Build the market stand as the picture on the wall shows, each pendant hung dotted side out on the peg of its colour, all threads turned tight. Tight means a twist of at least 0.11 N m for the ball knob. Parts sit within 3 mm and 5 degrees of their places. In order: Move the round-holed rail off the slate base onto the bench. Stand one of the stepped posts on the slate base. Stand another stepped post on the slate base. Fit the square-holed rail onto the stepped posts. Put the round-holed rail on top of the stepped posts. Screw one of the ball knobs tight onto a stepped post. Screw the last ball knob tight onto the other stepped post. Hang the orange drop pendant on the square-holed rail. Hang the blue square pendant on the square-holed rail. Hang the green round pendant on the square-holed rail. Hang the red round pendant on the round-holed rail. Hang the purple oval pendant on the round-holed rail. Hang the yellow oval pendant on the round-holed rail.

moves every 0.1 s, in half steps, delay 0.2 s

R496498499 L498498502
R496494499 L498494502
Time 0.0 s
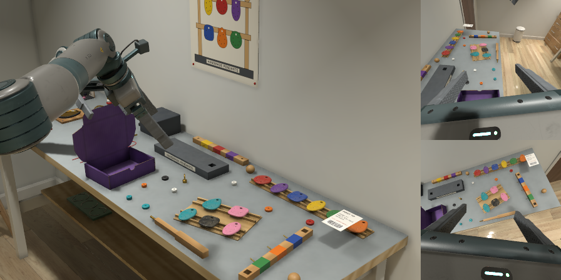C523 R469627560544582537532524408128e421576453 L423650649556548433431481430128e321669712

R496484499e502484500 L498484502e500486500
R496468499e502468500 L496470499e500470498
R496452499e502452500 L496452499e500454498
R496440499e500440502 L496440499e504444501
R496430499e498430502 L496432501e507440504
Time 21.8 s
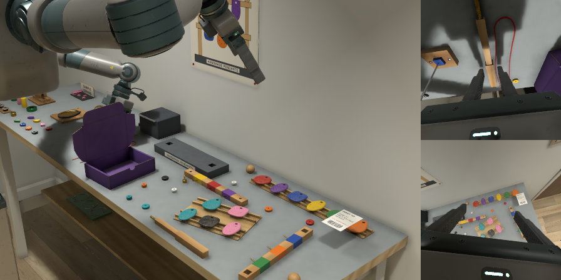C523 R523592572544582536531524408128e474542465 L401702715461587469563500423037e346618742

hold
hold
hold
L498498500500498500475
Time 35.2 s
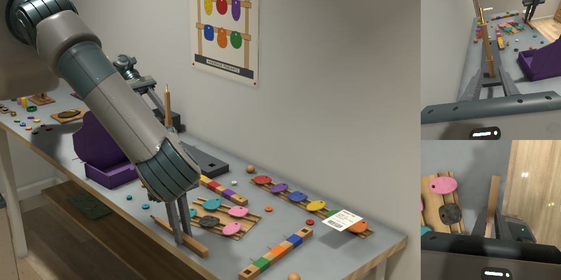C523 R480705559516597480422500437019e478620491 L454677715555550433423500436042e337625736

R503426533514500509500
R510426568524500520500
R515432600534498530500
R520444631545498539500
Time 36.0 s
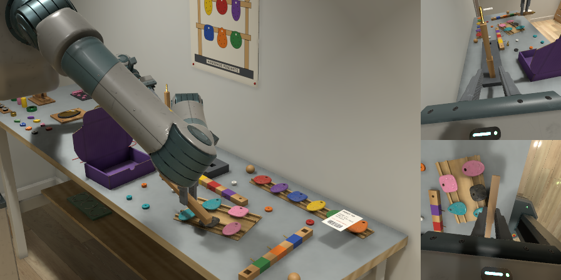C523 R483686581494600505423499436019e486612493 L455677715555550433423500436042e337625736

R532456671561502546500
R532452669560502546500
R533450667558502545500
R533448665558502543500
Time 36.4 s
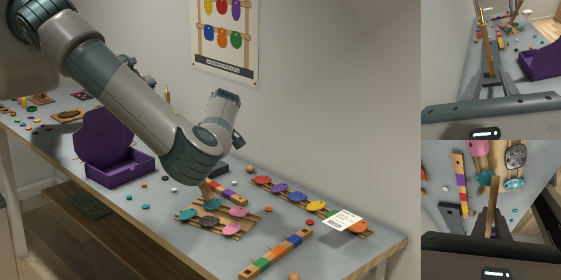C523 R488679610467586539423499436019e489617502 L454677715555550433423500436042e337625736

R532452661558502543500
R530462650555502541500
R528478633547502537500
R522500605537502529500
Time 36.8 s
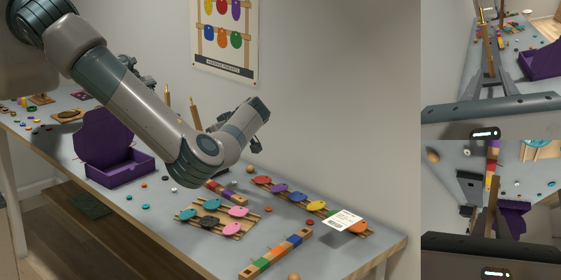C523 R494671638447557563423500436019e489629520 L455677715555550433423500436042e337625736

R514520575526500520500
R507530543
R502534519507500506500
R499528504
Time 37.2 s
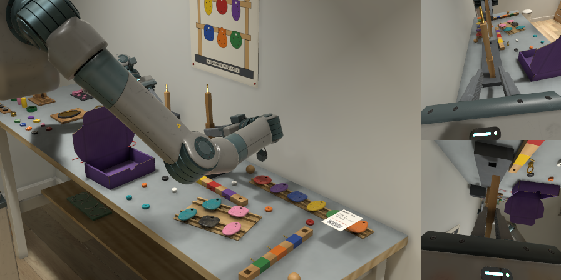C523 R498669658439530573423500436019e486637542 L454677715555550433423500436042e337625736

R498520500
hold
hold
hold
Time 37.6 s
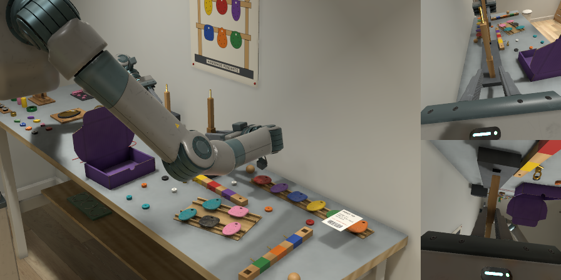C523 R499674661438526574423500436019e485639548 L454677715555550433423500436042e337625736

hold
hold
hold
R499498496
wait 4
R498500498500502500500
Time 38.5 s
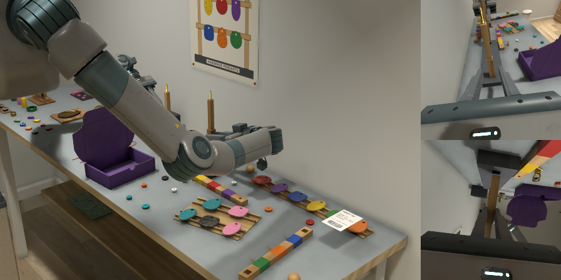C523 R499675660438526574423500436019e485639548 L454677715555550433423500436042e337625736

R498504498
R498508498
R500510500500502500500
R500512500
R500512500
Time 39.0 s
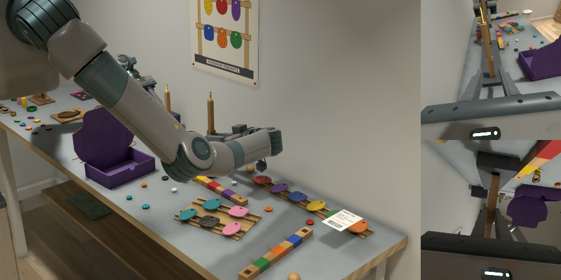C523 R499676660439526575423500437019e484640548 L454677715555550433423500436042e337625736

R500512498
R498512498
R498512498
R498512498
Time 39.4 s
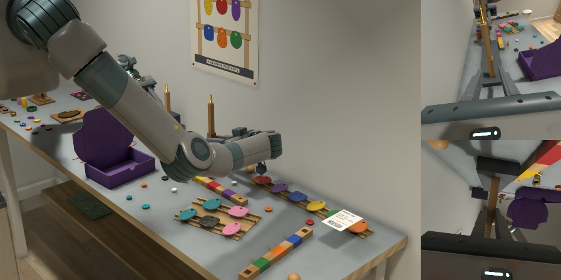C523 R499679661439526575422500437019e484640549 L454677715555550433423500436042e337625736

R498512498
R498512498
R498510498
R498510498
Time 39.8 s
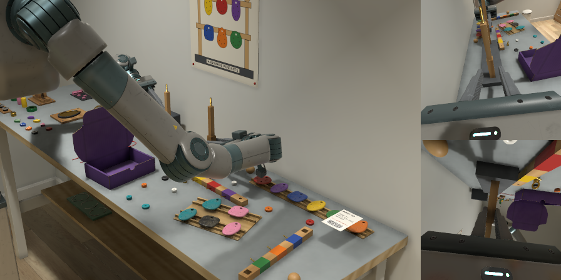C523 R499681661439526575422500437019e483641550 L454677715555550433423500436042e337625736

R498510498
R498510498
hold
hold
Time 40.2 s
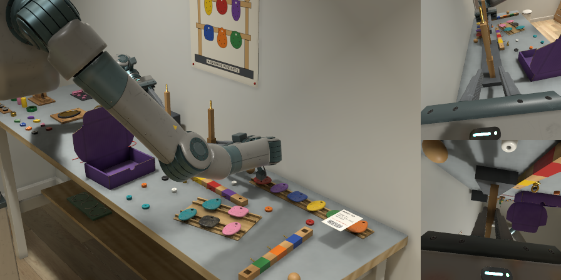C523 R499683661439526575422500437019e483641551 L454677715555550433423500436042e337625736

hold
R498502498500500500523
hold
hold
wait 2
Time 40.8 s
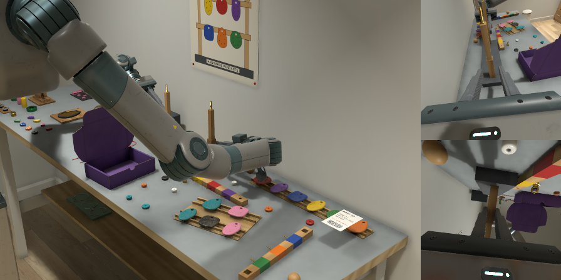C523 R499683661439526575422500437019e483641552 L454677715555550433423500436042e337625736

hold
R499496496
R504494491
R510492484
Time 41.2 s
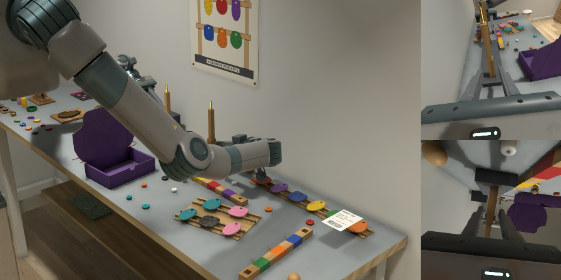C523 R499684661439526575422500437042e483641552 L454677715555550433423500436042e337625736

R521488470
R533484454500500498500
R545482428500494492500
R550480403500488484500e537464453
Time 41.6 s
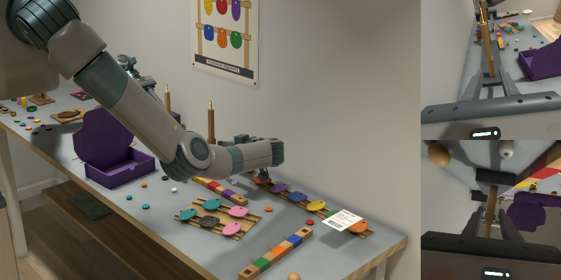C523 R501683658439526575422500437042e483641550 L454677715555550433423500436042e337625736

R551482380499480469500e542454438
R547486363497472456500e541448425
R541492353498464444500e537444418
R535498350497458438500
